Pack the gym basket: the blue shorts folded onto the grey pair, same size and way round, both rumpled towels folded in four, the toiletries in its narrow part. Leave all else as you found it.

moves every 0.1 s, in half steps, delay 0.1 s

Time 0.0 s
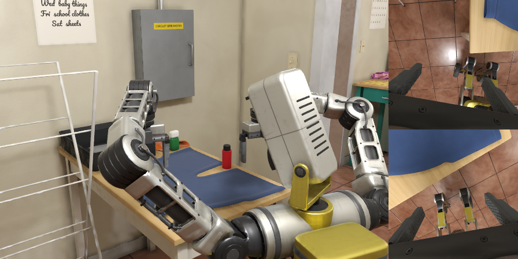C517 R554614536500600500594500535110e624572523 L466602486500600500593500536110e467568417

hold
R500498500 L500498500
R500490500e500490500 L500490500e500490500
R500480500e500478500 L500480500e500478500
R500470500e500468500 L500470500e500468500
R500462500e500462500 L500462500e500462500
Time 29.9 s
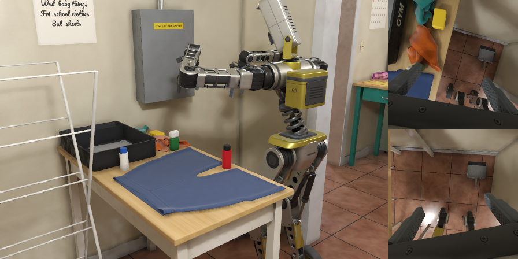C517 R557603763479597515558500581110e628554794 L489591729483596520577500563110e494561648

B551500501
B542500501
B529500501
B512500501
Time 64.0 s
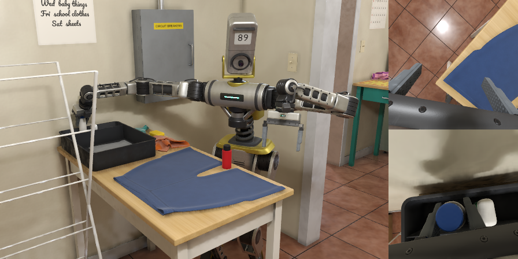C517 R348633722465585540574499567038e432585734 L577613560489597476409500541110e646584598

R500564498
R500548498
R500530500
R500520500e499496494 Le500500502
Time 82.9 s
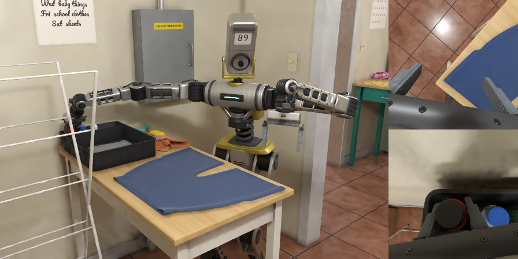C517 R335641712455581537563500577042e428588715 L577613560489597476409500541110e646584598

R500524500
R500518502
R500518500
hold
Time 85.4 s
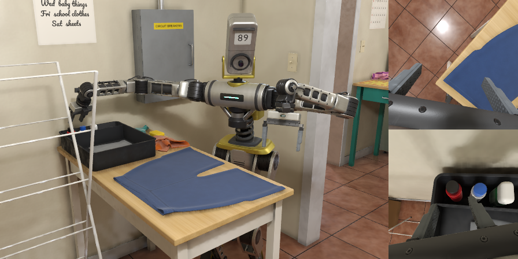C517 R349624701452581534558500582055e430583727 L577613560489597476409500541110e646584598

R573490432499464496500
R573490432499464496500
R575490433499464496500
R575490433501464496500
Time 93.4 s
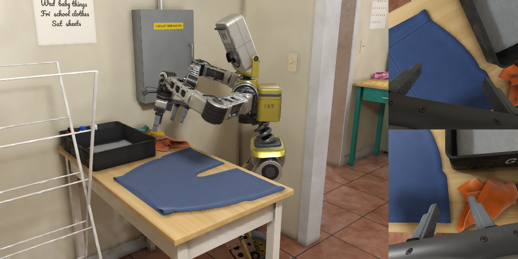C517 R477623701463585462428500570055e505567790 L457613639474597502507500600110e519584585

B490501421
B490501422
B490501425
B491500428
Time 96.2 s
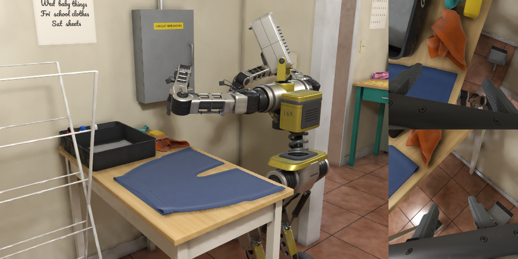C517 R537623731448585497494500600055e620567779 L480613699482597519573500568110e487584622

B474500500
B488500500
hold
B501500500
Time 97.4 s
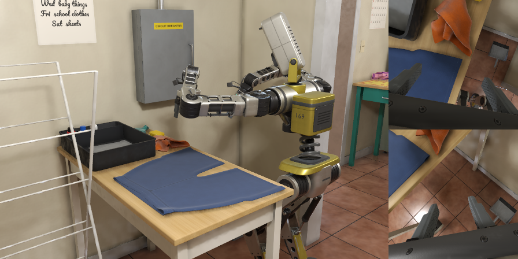C517 R545623721448585497495500600055e630567767 L489613689482597519573500568110e496584610

R500500500 B492500500
B491500500
B490500500
B490500500
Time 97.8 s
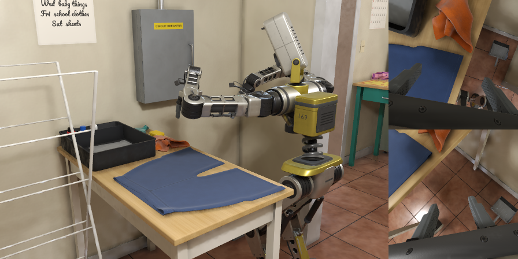C517 R547623718448585497495500600055e632567764 L490613686482597519573500568110e499584608

B490500500
B490500500
B490500500
B489500500
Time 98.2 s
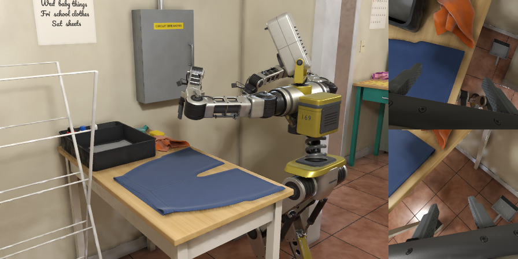C517 R550623714448585497495500600055e635567761 L494613682482597519573500568110e501584604

B489500500
B489500500
B490500500
B490500500
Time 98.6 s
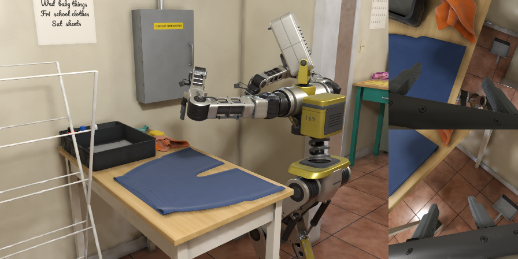C517 R553623711448585497495500600055e638567757 L497613678482597519573500568110e504584600

B490500500
B490500500
B491500500
B492500500
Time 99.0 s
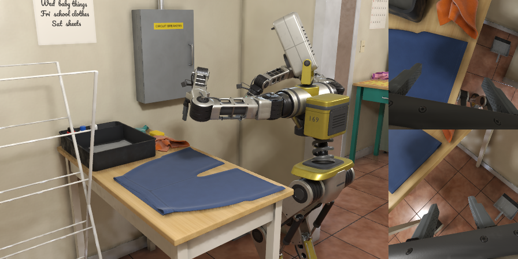C517 R556623707448585497495500600055e640567754 L499613675482597519573500568110e507584597

B492500500
B493500500
B494500500
B494500500
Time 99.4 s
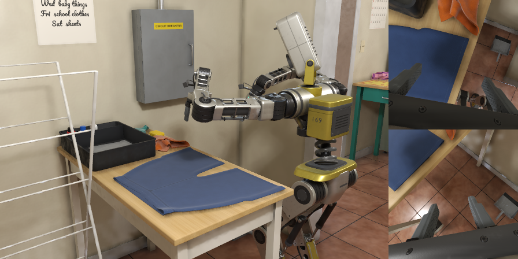C517 R558623705448585497495500600055e643567751 L501613672482597519573500568110e509584594

B495500500
B496500500
B497500500
hold
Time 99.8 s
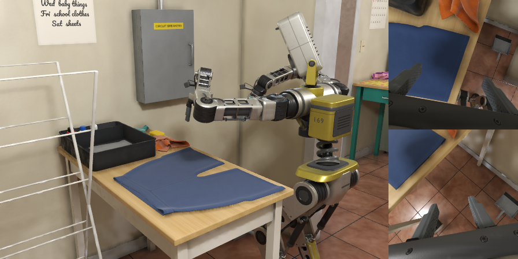C517 R559623703448585497495500600055e644567749 L502613671482597519573500568110e510584592

B499500500
hold
hold
hold
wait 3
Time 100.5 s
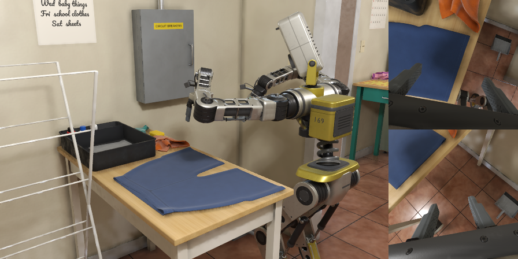C517 R559623703448585497495500600055e644567749 L503613671482597519573500568110e511584592

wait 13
B504500500
B512500501
B523500502
B534500504
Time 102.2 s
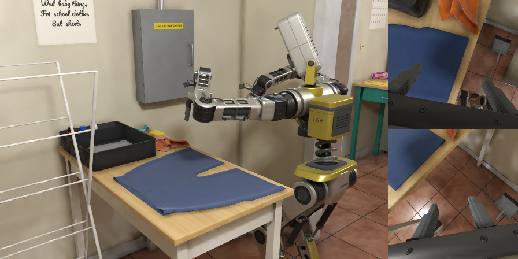C517 R557623705447585497494500600055e643567750 L501613673482597519573500568110e510584594

B544500505
B552500505
B558500505
B562501506
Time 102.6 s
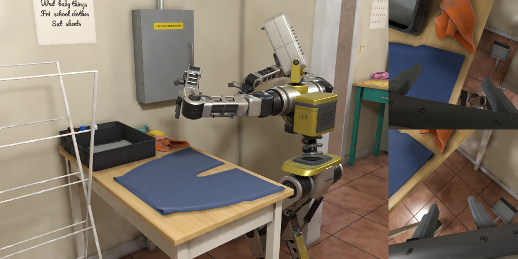C517 R544623720448585497493500600055e630567765 L488613687482597519572500569110e499584606

B565501507
B566500507
B565500506
B562500506
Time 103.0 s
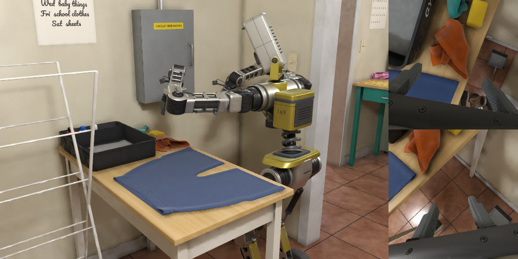C517 R524623741448585495491500600055e610567787 L469613706482597518570500571110e482584626

B558501506
B551501505
B543500504
B534500503
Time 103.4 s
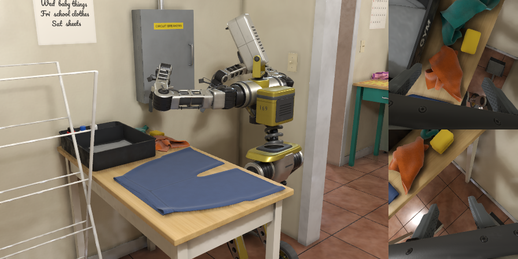C517 R507624758448585494489500599055e591567806 L452614723481597518569500572110e466584643

B524500502
B513500501
B504500502
B500500504
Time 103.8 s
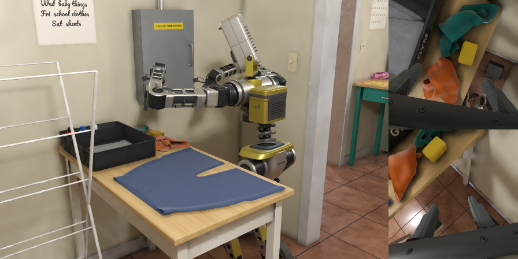C517 R500624764448585494489500599055e583567815 L446614729481597518569500572110e459584651

B499500508
B500500512
B501500516
B501500521
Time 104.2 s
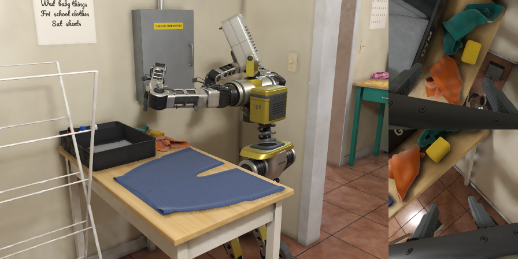C517 R499623762448585493486500599055e580567815 L446613725481597517567500574110e460584648

B501500525
L500500498 B501500529
B501500533
B500500538
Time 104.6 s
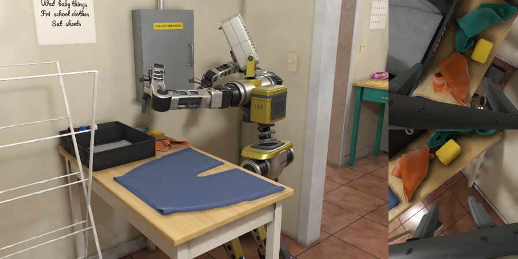C517 R495623756449585489479500598055e572567815 L444613716480597516562500579110e464584639

R498500498 B500500542
B501500545
B501500548
B501500552
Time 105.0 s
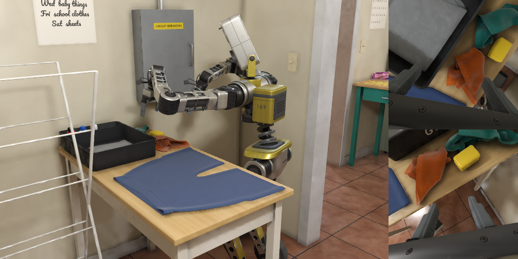C517 R488623744451585482465500594055e558567813 L444613696477597513550500587110e473584626

L500500498 B501500556
B501500559
B501500562
B501500565
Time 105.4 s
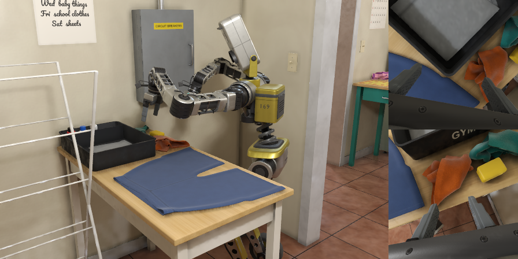C517 R482623728455585474450500586055e539567808 L446613673476597509534500594110e488584609

B501500568
B501500571
B501500573
L500500498 B501500575
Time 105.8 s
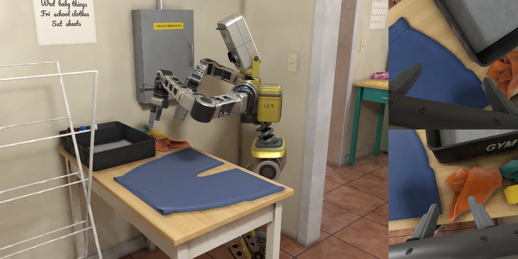C517 R479623707461585465433500574055e518567798 L456613646474597503513500599110e509584593

B501500577
B502500579
B502500581
B501500582
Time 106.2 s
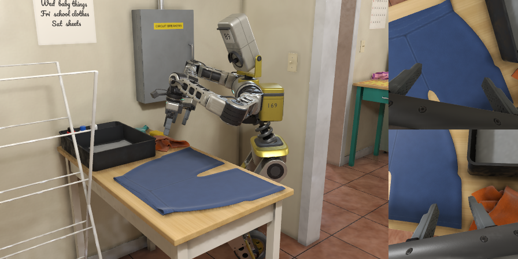C517 R480623684471585457417500556055e497567782 L472613619474597497489500599110e536584580

B501500583
B501500585
R500500500 B502500586
B502500586
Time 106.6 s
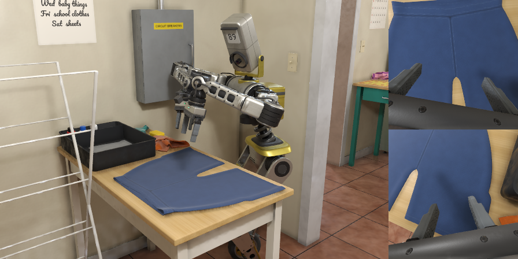C517 R488623659483585450405500533055e479567759 L497613595476597491464500593110e569584573

B502500586
B501501586
B501501586
B501500586
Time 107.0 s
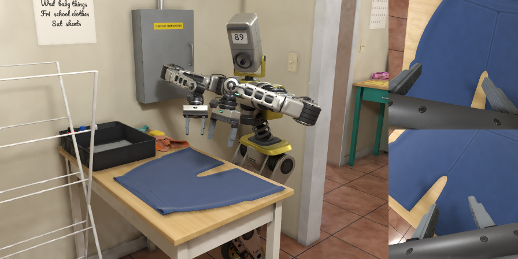C517 R502623637496585448400500507055e468567731 L528613577479597485441500581110e603584575

B502500586
B502500585
B501500584
B501500583
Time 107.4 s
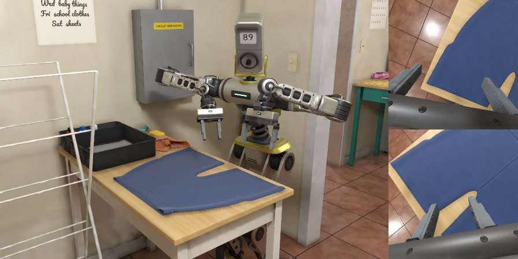C517 R521623620510585449402500481055e464567701 L562613569484597480422500563110e635584586

B501500582
B501500580
B501500578
B502500576
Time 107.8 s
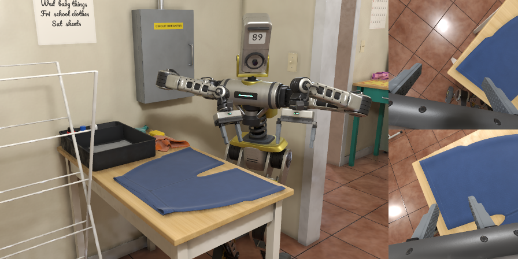C517 R541623610521585452409500460055e468567673 L591613569488597477410500544110e662584604

B502500574
B501500572
B501500569
B501500566
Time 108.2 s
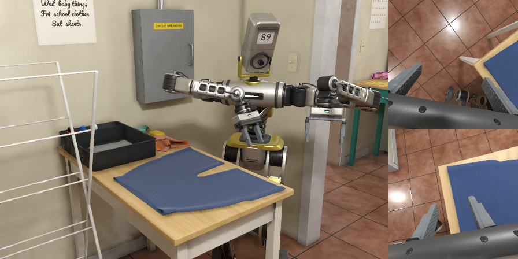C517 R565623604533585459422500438055e477567649 L624613577495597475402500520110e681584626

L498500500 B501500563
B501500561
B501500557
B501500554
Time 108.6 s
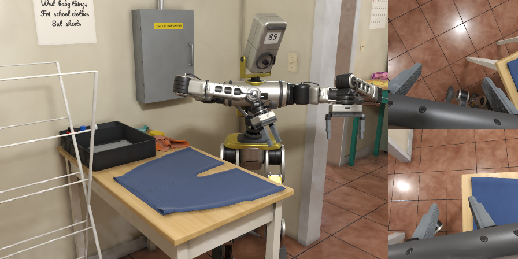C517 R584623603540585466435500424055e489567630 L647613588500597474400500501110e694584648

B501500550
B501500547
B501500543
B500500539
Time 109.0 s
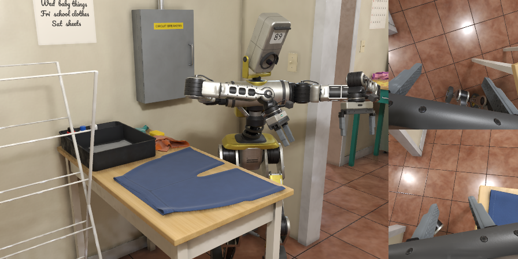C517 R599623605545585472447500415055e501567617 L663613600504597474401500486110e701584667

R498500500 B500500535
B501500531
L498500498 B501500527
B500500523
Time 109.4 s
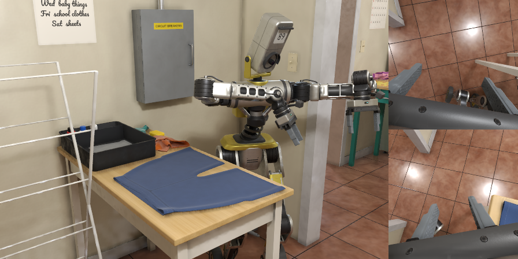C517 R607623608547585476455500410055e511567610 L673613608506597475403500477110e704584681

B500500519
B500500514
B500500510
R498500500 B500500506
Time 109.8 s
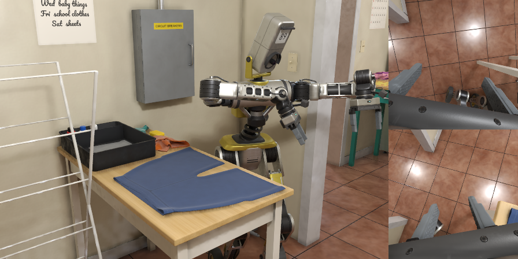C517 R613623610548585479461500408055e516567606 L678613614508597475404500471110e705584688

hold
hold
R467500481500514500500 L477504490500508500460
R433502461500530500500 L454510483498516500460
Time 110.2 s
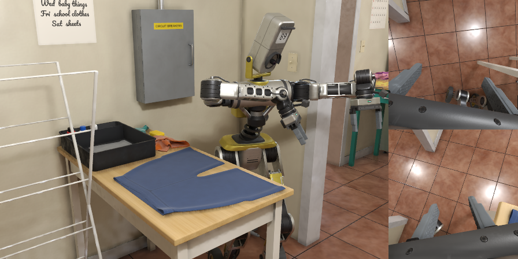C517 R613623610548585479461500408055e517567605 L678613615508597475405500470110e705584689

R418502453498534500500 L443512479498518500460
R420500455498534500500 L445510477498518500484
R420500455500534500500e436498520 L447510478498518502500
R418502455500534500500e438498523 L445512479498518502500
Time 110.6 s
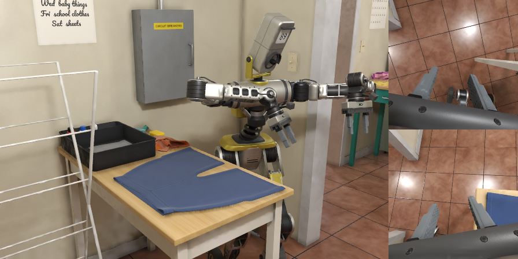C517 R598624601543585468441499419055e503568608 L668616611505596473402500482055e704585682

R420502455498534500500e442504523 L445512479496520499500
R420502455498536500500e446506524 L446510480496520499500
R420502455500536500500e445506526 L446512480498518502500
R418502455500534500500 L446512480498518502500
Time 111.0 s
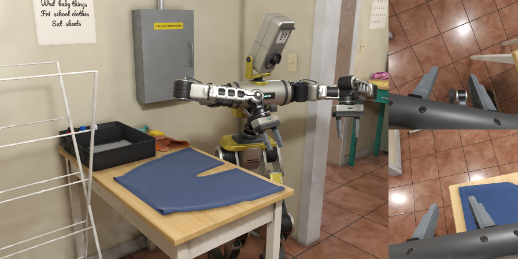C517 R578624590532584457420500440055e490569613 L654618605500596470400499498055e701585674

R418502457498534500500 L447512478498518500500
R420500457498534500500 L445510477498518500500
R420500457500534500500 L445510479498518500500
R418502457500534502500 L446510480498518502500
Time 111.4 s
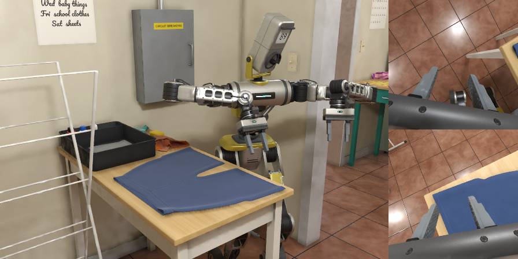C517 R560624580520584449407500463055e479571619 L642621600496595470401499512055e697586665

R418502457498534502500e470506526 L446510480498518502500e477498466
R418502457498534500500e469504528 L446510480496518499500
R418500457498536500500 L446510480496518499500
R419500459500536500500 L445512479498518502500
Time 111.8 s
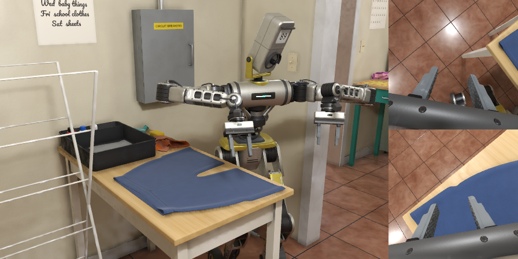C517 R542625570507583445401500488055e472573625 L631623596492594468403500526055e692586657

R419502459500534500500 L446512480498518502500
R419504459498534500500 L446512480498518500500
R424512458498534500500 L445518479498520500500
R429520459498532502500e498504502 L443524479498520502500
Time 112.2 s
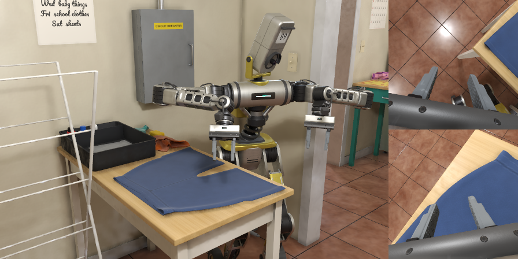C517 R524625561492583445401500514055e467576629 L619626591487594469408500539055e685588649

R433526459500532502500 L443528477498518502500
R433524459498532502500 L443528477498518502500
R431526459498532502500 L443528479498518502500
R433526459498532502500 L445528479498520500500
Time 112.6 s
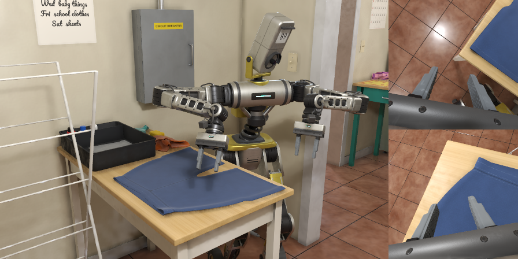C517 R509631552478582448408499538055e467578628 L606632586481594470415500552055e677591642

R433526459498534502500 L445526479498520500500
R433526461498534500500e517502482 L443526479500518502500e459508477
R435526462498532500500 L443528479500518502500
R433524461498532502500 L443526477498518502500
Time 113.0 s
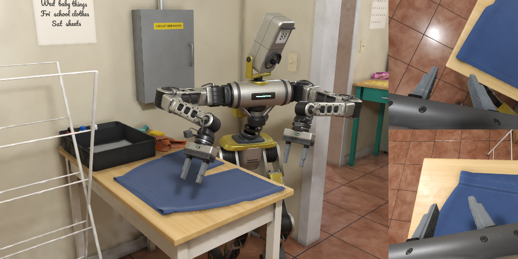C517 R494637543465582454420500560055e470579625 L594638581477593472423500564055e668594636

R433526461500532502500 L443528479498518502500
R439524462498530502500 L448526480498518502500
R463514478498518500500 L468516487498512500500
hold
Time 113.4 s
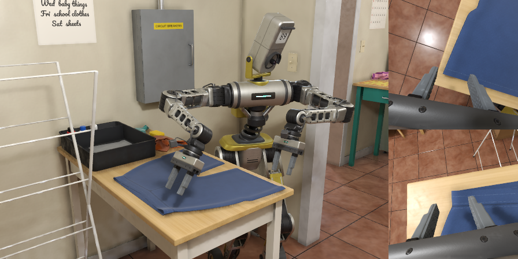C517 R481642535455581463436500577055e476582620 L582644577472593475432500574055e657597632

hold
hold
hold
hold
R483534491500504502496 L491534495502506502495
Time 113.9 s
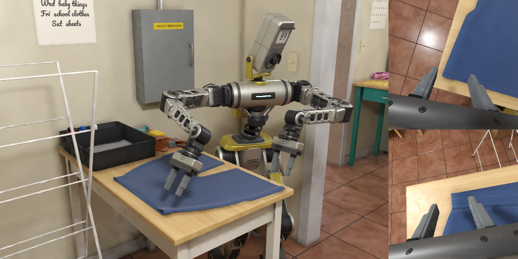C517 R480642535455581463436500577055e476582619 L581644577473593475433500574055e656597631

R470564483500508502500 L481564489502510502500
R478564486500506500500e519522485 L485560490
R494540497 L494536497
R500528502 L500526502
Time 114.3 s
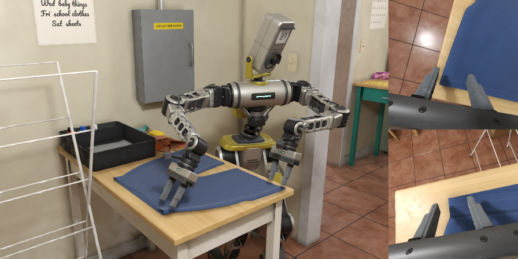C517 R476652532453581465439499580051e479587617 L579654575471593477436499577050e653603631

R502530500 L500524500500502500500
R502520498 L500514500
R500506500 L500504500
hold
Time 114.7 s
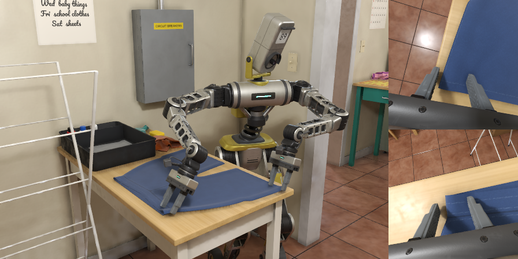C517 R476658532453581465439500580051e480589616 L579658575471593477437499577050e652605632

hold
R500502500 L500504500
R500506500 L500506500
R500508500 L500508500498500500500
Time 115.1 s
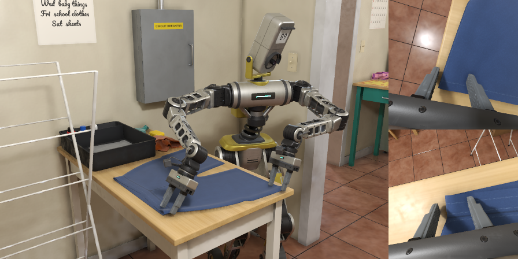C517 R476658532453581464439500580051e480589616 L579658575470593477437499577050e652605632

R502508500 L500508500
L500506500
hold
hold
